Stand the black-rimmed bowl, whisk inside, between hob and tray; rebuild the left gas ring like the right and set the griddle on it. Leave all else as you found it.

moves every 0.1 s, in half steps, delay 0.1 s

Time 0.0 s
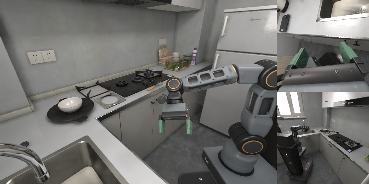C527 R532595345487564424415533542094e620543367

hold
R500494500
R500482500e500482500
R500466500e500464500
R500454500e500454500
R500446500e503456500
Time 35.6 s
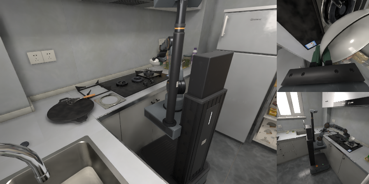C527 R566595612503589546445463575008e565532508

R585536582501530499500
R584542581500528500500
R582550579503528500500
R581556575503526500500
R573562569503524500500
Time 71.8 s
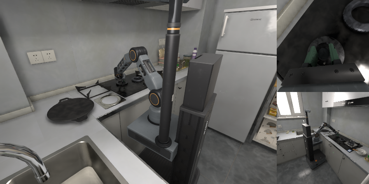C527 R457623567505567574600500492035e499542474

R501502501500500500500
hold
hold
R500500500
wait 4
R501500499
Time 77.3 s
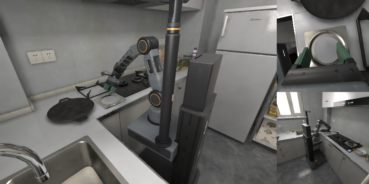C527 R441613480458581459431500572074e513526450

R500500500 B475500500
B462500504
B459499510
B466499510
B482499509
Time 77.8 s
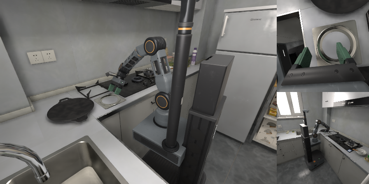C527 R454613472457581460432500573074e526526440

hold
hold
hold
hold
hold
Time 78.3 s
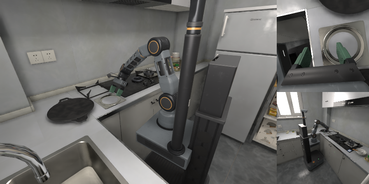C527 R454613468458581459431500572074e527526439

hold
hold
hold
R494522500499500499500 B500500500
R487544501
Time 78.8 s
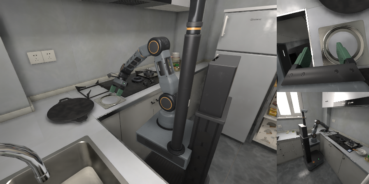C527 R455613469457581459431500572074e526526440

R482560501497502497500
R482562501
R484554501
R487542501
R493528501
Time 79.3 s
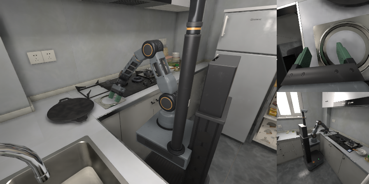C527 R450628469459581458431502573074e518531447

R497518500
R500508500
R500504500
hold
hold
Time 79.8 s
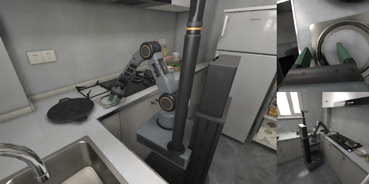C527 R450631469458581459431502573074e517532448

R537504449499500499470
R574506395497500497500
R597506360
R589510370
R559512417
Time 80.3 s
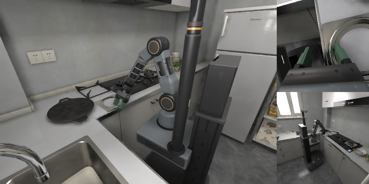C527 R465630446457581460432500573055e530524433

R530512459
hold
hold
hold
hold
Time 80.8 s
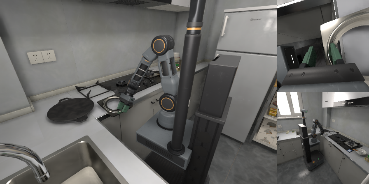C527 R469632441459581458431503573044e531523432

R491492514499494499507
R483486529499490499500
R484496526500492500500
R493512512
R497512503
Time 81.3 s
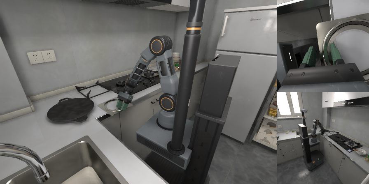C527 R467631445461581456428503569049e529524434

hold
hold
hold
hold
R512506489499500499495
R523506475
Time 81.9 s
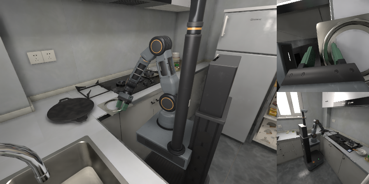C527 R467631445460581456428502569052e529524434

R525506477497500497500
hold
hold
hold
hold
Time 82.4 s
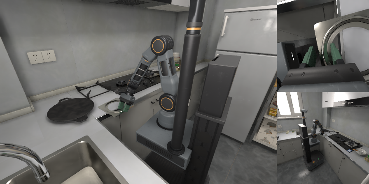C527 R470631442461581455428504569044e531523433

hold
R499502501500498500500
R500502503501496501500
R501504504503496503500
R501502504503496503500
R501504504503494503500
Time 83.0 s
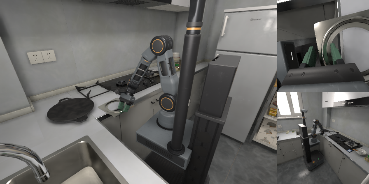C527 R470632442461581455426502567044e530524433

R500504506503494503500
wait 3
R500500500500500500460
R500500500500500500460
R500500500500500500460
hold
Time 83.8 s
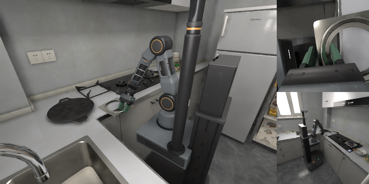C527 R470633443462581455424500565044e530524434

R500500500500500500460
hold
hold
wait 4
R501480501
R500460506
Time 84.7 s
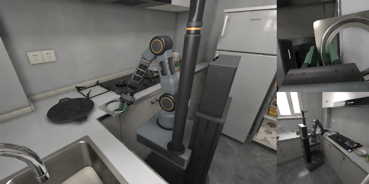C527 R470631443462581455424500565036e530524433

R495452521
R489458535
R486464546
R487472545
R493484528
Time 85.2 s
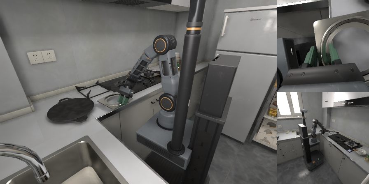C527 R468621452462581455424500565036e533523432

hold
R500500500
hold
R498498504
R492486524500510500500
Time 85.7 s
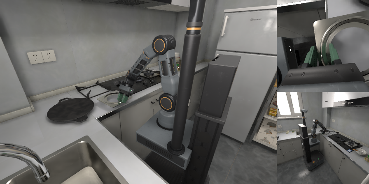C527 R468620454462581455424500565036e533523433

R486476546499522501500
R481470564499532501500
R478470573497536500500
R476474577497538500500
R475480578499538501500
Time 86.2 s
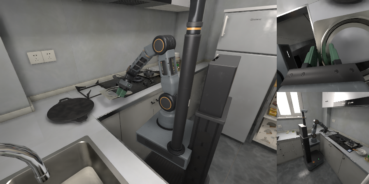C527 R463614470451580465445502583036e533524436

R475486578499538501500
R476488577497538500500
R478492578497538500500
R478492578499538501500
R478494578499538501500
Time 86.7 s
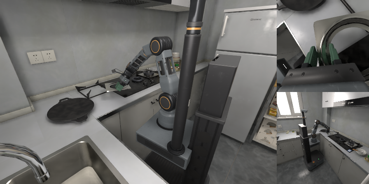C527 R456611490442579482476505597036e530526442

R479494580499538501500
R479496580497538500500
R478496578497538500500
R478496578497538500500
R480496579500536500500
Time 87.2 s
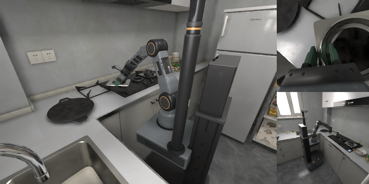C527 R451610511439579500511508599036e525530450

R480496579500538500500
R480498579497538500500
R479500577497538500500
R480502579499538499500
R479506577500538500500
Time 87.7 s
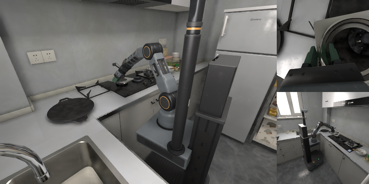C527 R446610532442580519544511589036e519536459

R480510579499538501500
R480518579497538500500
R482524572499536499500
R485534555499528499500
R489538535500516500500
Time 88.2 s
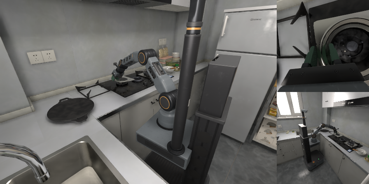C527 R441616551451580534569513571036e512547468

R494526517
R498510504501502499500
hold
hold
hold
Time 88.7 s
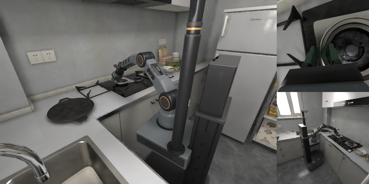C527 R440619553452580536572512569036e511550470

R504508499
R510516499
R507520499
R503516497
R499514499
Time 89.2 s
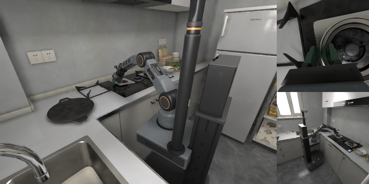C527 R442623553452580535572512569036e511550470

R500512500
R500508500
hold
hold
R496500498
R494500497
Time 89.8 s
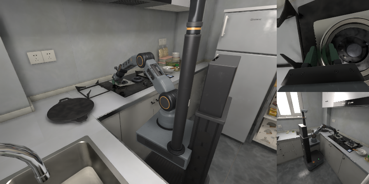C527 R441624553452580536572512569036e511551471

hold
hold
R497500500
hold
R497502500500500500510
R500502500500500500509
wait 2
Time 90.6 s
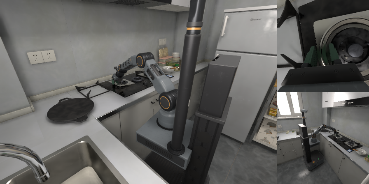C527 R441625552452580536572512569036e510551471

hold
hold
R501502501
hold
hold
R501478501
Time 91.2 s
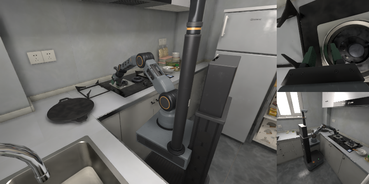C527 R440624552452580536572512569044e510551470

R504454504
R515440510503502509500
R529448517504504516500
R547460527506508524500
R561470536512514527500
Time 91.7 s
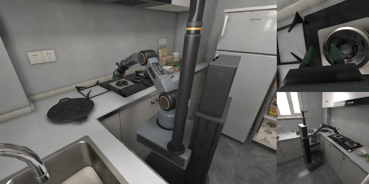C527 R446612556445574539572518567045e516545468

R572478542516522526500
R576484544516528520500
R578490545517532512500
R575492542515534505500
R570496536513536496500
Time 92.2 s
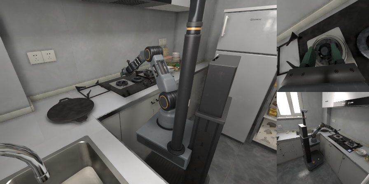C527 R466608567448558562584521550045e524540467

R565496535512536492500
R563498532512536489500
R563498532512536489500
R563498532512536489500
R565496532509536489500
